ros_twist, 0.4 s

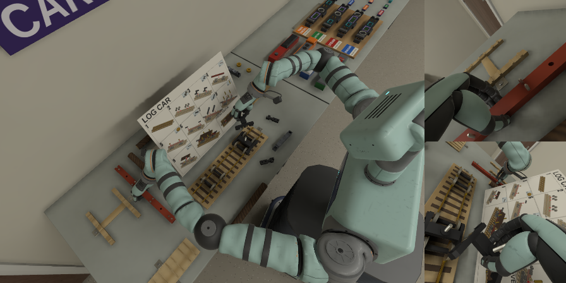R 501 -127 973, 0 -1 -100, 64 77 -1, 15, tips 12 25 104, 19 54 104, 5 52 105. L 712 290 863, 12 -2 -99, -21 -98 0, 18, tips 13 -24 104, 20 -55 105, 5 -55 105. Base. Camera 321 377 1711, 27 -42 -87, -88 -48 -4

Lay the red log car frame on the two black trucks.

right_twist: {linear: {x: -0.004, y: 0.239, z: -0.009}, angular: {x: 0.01, y: 0.00, z: 0.46}}
right_gripper: {position: 0.000}
right_thumb: {thumb_x: 0.000, thumb_y: 0.000, thumb_z: 0.000}
right_index: {index_x: 0.000, index_y: 0.000, index_z: 0.000}
right_middle: {middle_x: 0.000, middle_y: 0.000, middle_z: 0.000}
left_twist: {linear: {x: 0.000, y: 0.001, z: 0.000}, angular: {x: 0.00, y: 0.00, z: 0.00}}
left_gripper: {position: 0.004}
left_thumb: {thumb_x: 0.000, thumb_y: 0.000, thumb_z: 0.000}
left_index: {index_x: 0.000, index_y: 0.000, index_z: 0.000}
left_middle: {middle_x: 0.000, middle_y: 0.000, middle_z: 0.000}
cmd_vel: {linear: {x: 0.000, y: 0.000}, angular: {z: 0.000}}
